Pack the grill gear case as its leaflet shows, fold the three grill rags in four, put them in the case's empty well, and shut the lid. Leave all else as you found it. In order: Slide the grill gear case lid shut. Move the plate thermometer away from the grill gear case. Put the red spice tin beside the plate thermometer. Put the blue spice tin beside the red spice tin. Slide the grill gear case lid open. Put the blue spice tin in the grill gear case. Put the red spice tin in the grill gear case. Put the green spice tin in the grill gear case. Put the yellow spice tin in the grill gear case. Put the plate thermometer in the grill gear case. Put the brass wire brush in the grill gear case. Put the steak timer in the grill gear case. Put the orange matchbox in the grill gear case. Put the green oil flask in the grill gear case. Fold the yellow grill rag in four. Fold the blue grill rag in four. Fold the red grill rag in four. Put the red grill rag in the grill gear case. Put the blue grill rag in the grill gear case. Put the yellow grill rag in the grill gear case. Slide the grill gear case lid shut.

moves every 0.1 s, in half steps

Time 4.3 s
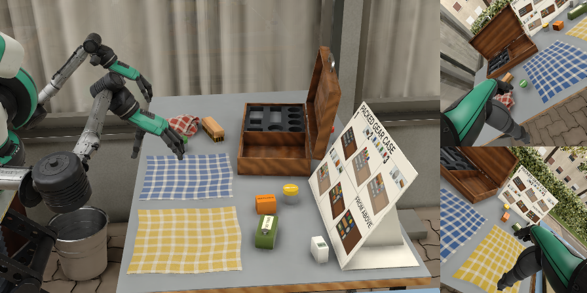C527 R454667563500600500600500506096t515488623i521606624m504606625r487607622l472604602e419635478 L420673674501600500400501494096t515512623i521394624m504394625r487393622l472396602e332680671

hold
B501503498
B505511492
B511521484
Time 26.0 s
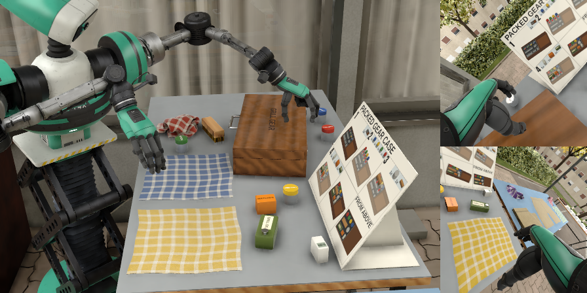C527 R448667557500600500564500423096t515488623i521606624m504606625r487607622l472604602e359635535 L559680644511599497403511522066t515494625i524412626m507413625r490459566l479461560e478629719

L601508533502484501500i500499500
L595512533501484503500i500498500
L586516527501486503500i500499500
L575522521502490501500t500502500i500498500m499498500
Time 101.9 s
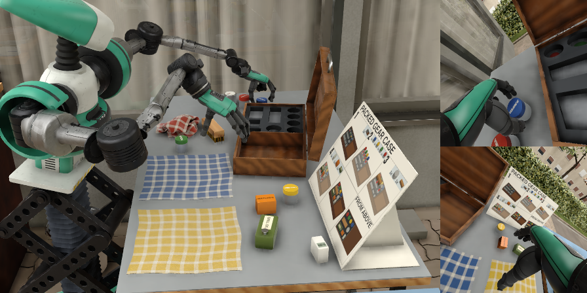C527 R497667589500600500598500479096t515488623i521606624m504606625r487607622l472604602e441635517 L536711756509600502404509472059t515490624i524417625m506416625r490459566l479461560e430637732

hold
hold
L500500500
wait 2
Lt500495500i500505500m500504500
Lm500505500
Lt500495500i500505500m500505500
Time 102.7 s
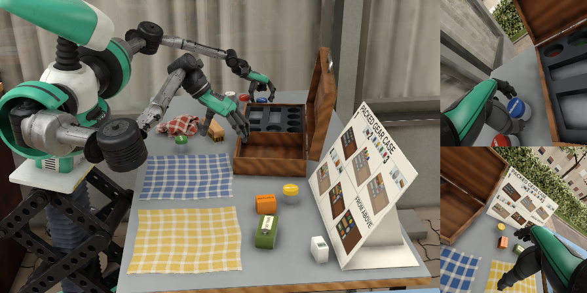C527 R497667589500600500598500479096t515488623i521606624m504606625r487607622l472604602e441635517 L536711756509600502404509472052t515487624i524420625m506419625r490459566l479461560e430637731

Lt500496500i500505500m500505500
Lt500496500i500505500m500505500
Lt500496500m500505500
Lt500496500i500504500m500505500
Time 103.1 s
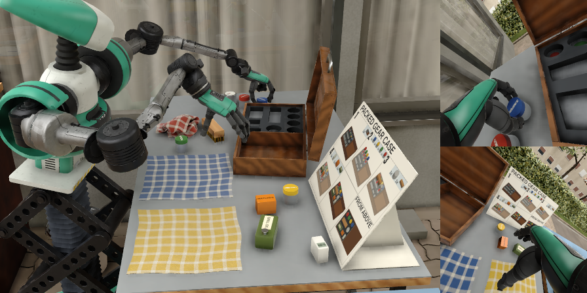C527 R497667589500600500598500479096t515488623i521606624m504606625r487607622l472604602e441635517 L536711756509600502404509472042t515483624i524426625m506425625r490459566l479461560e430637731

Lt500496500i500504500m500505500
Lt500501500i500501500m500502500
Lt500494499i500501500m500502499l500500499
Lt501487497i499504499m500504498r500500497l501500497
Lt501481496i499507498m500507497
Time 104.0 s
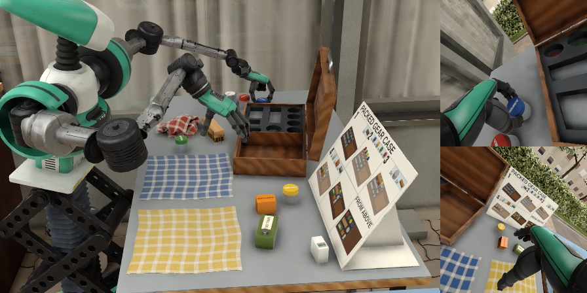C527 R497667589500600500598500479096t515488623i521606624m504606625r487607622l472604602e441635517 L536711756509600502404509472038t515480624i523427625m506428625r491460561l480461555e430637731

Lr500500497l500500498
L500494500
L500482500
L500464500r499499498l500499498
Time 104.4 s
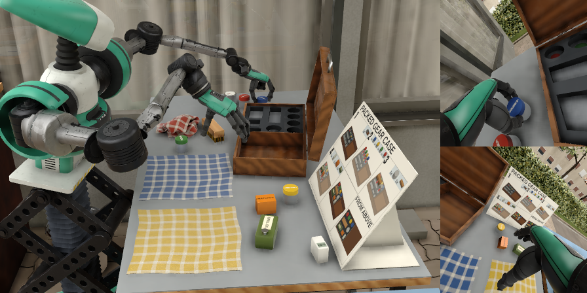C527 R497667589499600500598501479096t515488623i521606624m504606625r487607622l472604602e441635517 L536709756509600502404509472038t515480624i523428625m506428625r491460559l479461553e430637732

L498448499
L499436497
L500432496
L502430488r500499499l500499499
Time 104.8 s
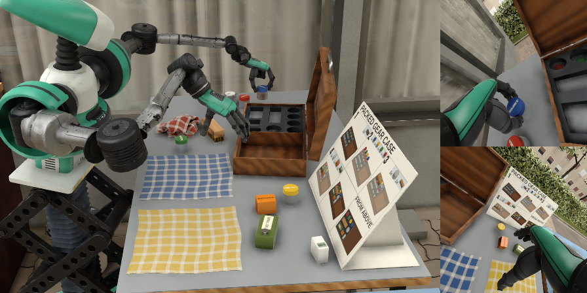C527 R497667589500600500598500479096t515488623i521606624m504606625r487607622l472604602e441635517 L536696756509600502404509472038t515480624i523428625m506428625r490459557l479460552e426638733

L503432475499502502500
L508438460499504502500
L513456443500508500500
L518476428500512500500r500499499l500499500
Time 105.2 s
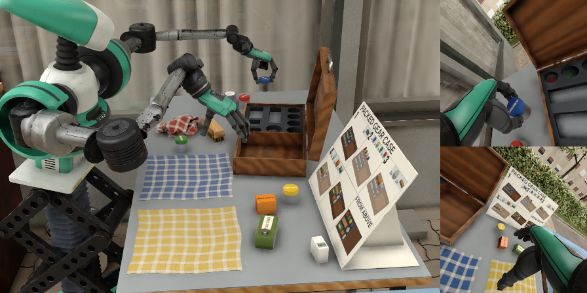C527 R497667589500600500598500479096t515488623i521606624m504606625r487607622l472604602e441635517 L538685746509600502403509476037t515480624i523428625m506428625r490458556l478459551e425638733

L521490418500516500500
L524496411499516502500
L524498405500516500500
L525498403500518500500
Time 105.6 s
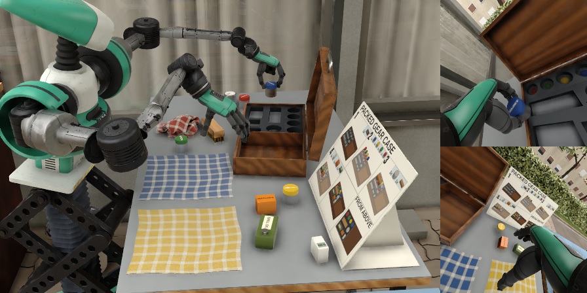C527 R497667589500600500598500479096t515488623i521606624m504606625r487607622l472604602e442635517 L543684728509600501401509487037t515480624i523428625m506428625r490457556l478458551e429633732

L524500400500518500500e531476484
L526498401500518500500e537478480
L526498401500518500500
L525496403498518499500
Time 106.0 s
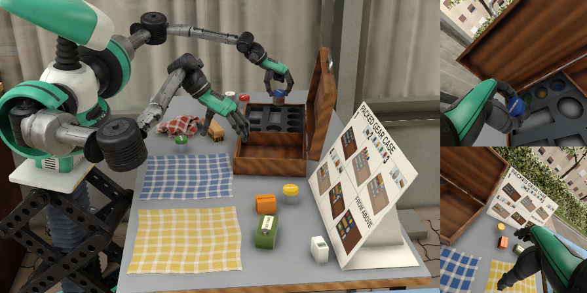C527 R497667589500600500598500479096t515488623i521606624m504606625r487607622l472604602e441635517 L548684707508600501400508500037t515480624i523428625m506428625r490457556l478458551e437628727

L524498405498518499500
L524500411498516499500
L522504423500514500500
L518508439500510500500
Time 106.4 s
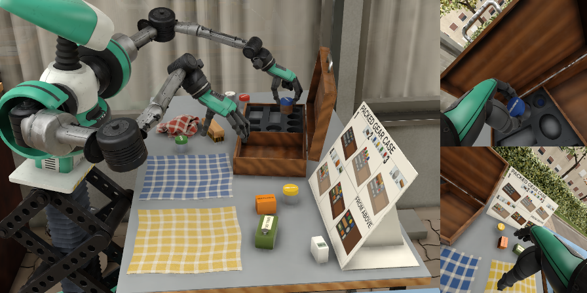C527 R497667589500600500598500479096t515488623i521606624m504606625r487607622l472604602e441635517 L553685690508600500401508511037t515480624i523428625m506428625r490457556l478458551e445623721

L515516454500508500500
L513524464
L513532475
L511534481
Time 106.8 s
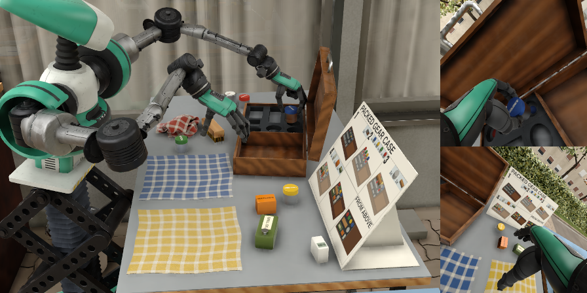C527 R497667589500600500598500479096t515488623i521606624m504606625r487607622l472604602e441635517 L555691683508600499401508514037t515480624i523428625m506428625r490457556l478458551e450622716

L509528486
L506518489
L502510494
hold
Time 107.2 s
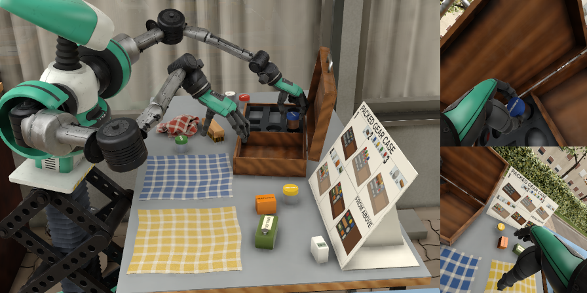C527 R497667589500600500598500479096t515488623i521606624m504606625r487607622l472604602e441635517 L557694681508600499401508513037t515480624i523428625m506428625r490457556l478458551e453623714

hold
hold
L500500500
L503504499499500497500
L503506497
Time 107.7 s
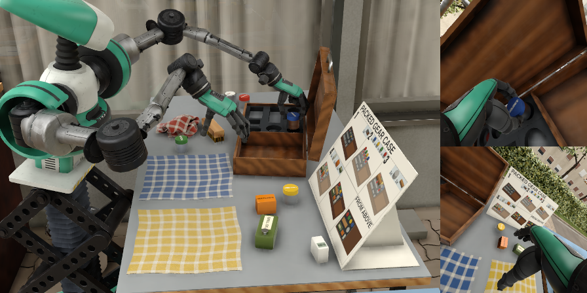C527 R497667589500600500598500479096t515488623i521606624m504606625r487607622l472604602e441635516 L557695681509600499401509513037t515480624i523428625m506428625r490457556l478458551e453623714

L503508497501500498500
L503508497501500498500
L501510496e503492492
L501508498501500498500e503490492
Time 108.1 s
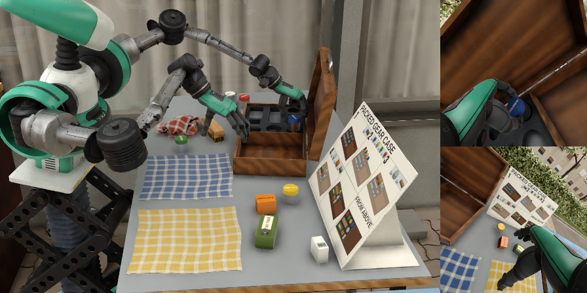C527 R497667589500600500598500479096t515488623i521606624m504606625r487607622l472604602e441635516 L558697680510600499401510513037t515480624i523428625m506428625r490457556l478458551e454623713

L501506498
L500508500
L500508500
L499508502
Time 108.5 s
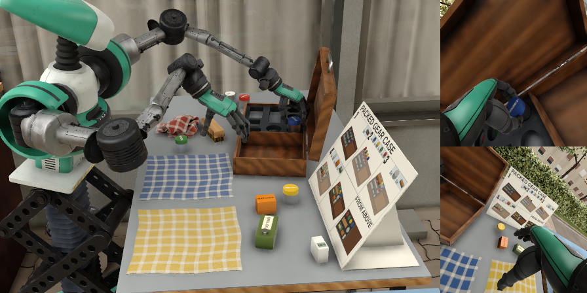C527 R497667589500600500598500479096t515488623i521606624m504606625r487607622l472604602e441635516 L558699680510599499401510513037t515480624i523428625m506428625r490457556l478458551e455623712

L499508502
L500506500
L498506499
L498506499
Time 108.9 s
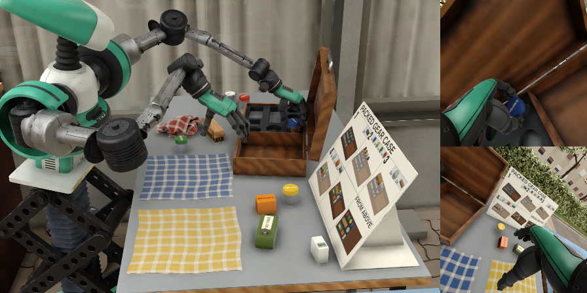C527 R497667589500600500598500479096t515488623i521606624m504606625r487607622l472604602e441635517 L558701680510599499401510514037t515480624i523428625m506428625r490457556l478458551e455623711

L500508500
L500508500
L500508500
L498508499
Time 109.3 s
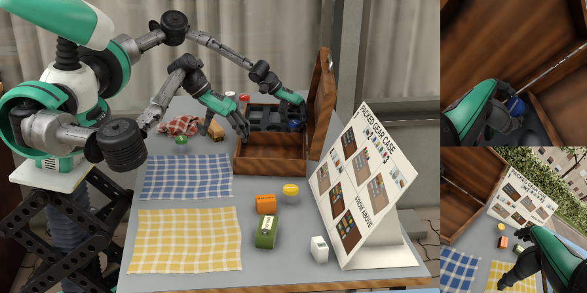C527 R497667589500600500598500479096t515488623i521606624m504606625r487607622l472604602e441635517 L558702680511599499401511513037t515480624i523428625m506428625r490457556l478458551e455624711

L500498500
hold
L500500500
hold
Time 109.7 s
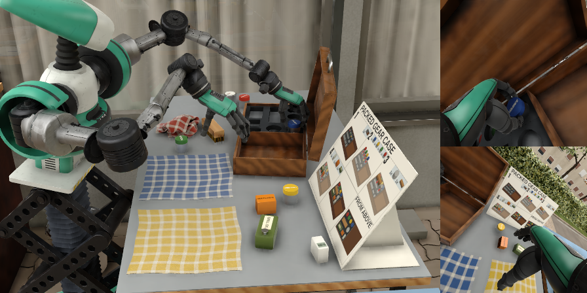C527 R497667589500600500598501479096t515488623i521606624m504606625r487607622l472604602e441635517 L558702680510599499401510513037t515480624i523428625m506428625r490457556l478458551e455624711

hold
hold
Lt501487498i500507498m500507498
Lt501495499i500503499m500503499
Lt500501500i500499500m500499500
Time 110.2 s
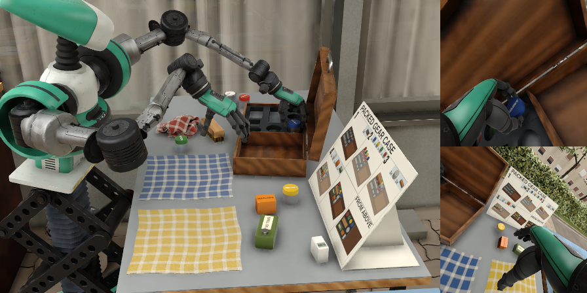C527 R497667589500600500598500479096t515488623i521606624m504606625r487607622l472604602e441635516 L558702680510599499401510513039t515481624i524428625m506428625r490457556l478458551e455624711

Lt500501500i499498500
Lt500501500i499498500m500498500
Lt500502500i500498500m500498500
Lt500504500i500496500m500495500
Lm500496500
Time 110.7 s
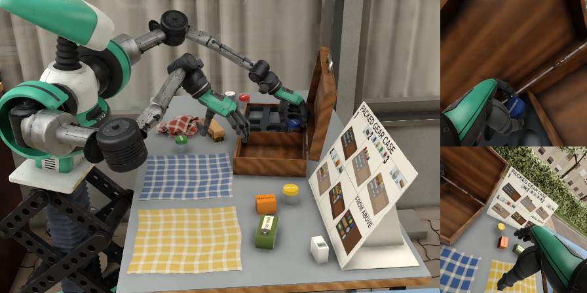C527 R497667589500600500598500479096t515488623i521606624m504606625r487607622l472604602e441635516 L558702680510599499401510513046t514484624i523423625m506423625r490457556l478458551e455624711

Lt500502500i500497500m500497500r500500503l501502502
Lr500501503l501502503
Lr500502507l501502506
Lr500501504l500500504
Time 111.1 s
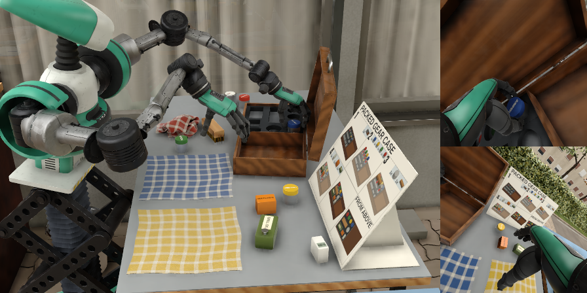C527 R497667589500600500598500479096t515488623i521606624m504606625r487607622l472604602e441635517 L558702680510599499401510513049t514486624i523422625m506422625r490459561l479461555e455624711

Ll500501503
Lr500500502l500500502
hold
L499498502r500500502l500500502
L497486501r500500502
L498472499m500499500
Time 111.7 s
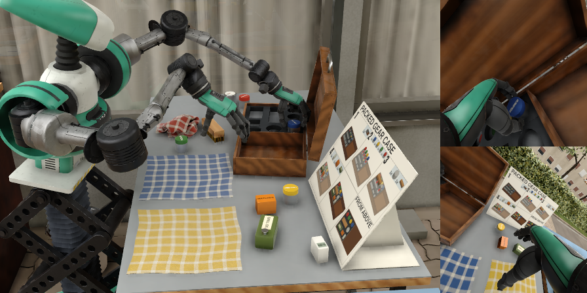C527 R497667589500600500598501479096t515488623i521606624m504606625r487607622l472604602e441635517 L558701681510599499401510513049t514486624i523421625m506421625r490459564l478461559e455623711

L497458501l501500501
L492454504t501501500i500498500m500498500r500501501
L481448510
L470446519t500502500i500498500m500498500
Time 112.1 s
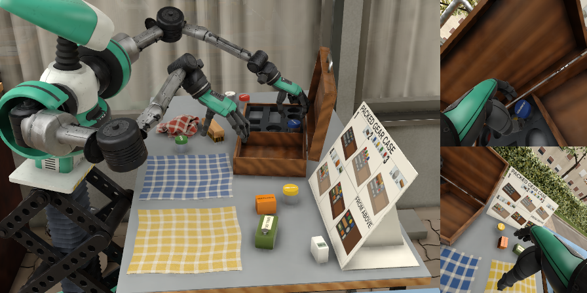C527 R497667589499600500598501479096t515488623i521606624m504606625r487607622l472604602e441635516 L556692681511599499401511513051t515486624i523420625m506420625r490460566l479461560e451621714

L461452537500498500500i500498500
L459464553499494502500t500502500m500498500
L461482571499490502500
L463494582499488502500t500502500i500499500
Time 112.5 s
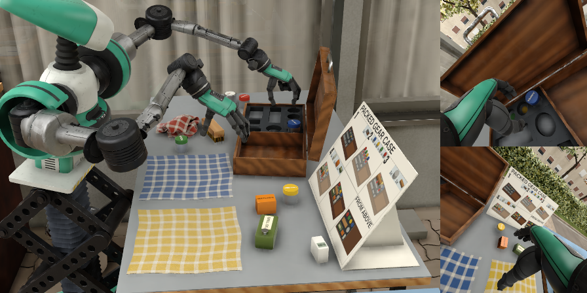C527 R497667589500600500598501479096t515488623i521606624m504606625r487607622l472604602e441635516 L548684692511599499401511509055t515488624i523418625m506418625r490460566l479461560e441622723

L462502591499486502500
L463502595499484502500i500499500m500499500
L460502598499484502500i500499500
L460502598501486503500t500501500i500498500m500499500
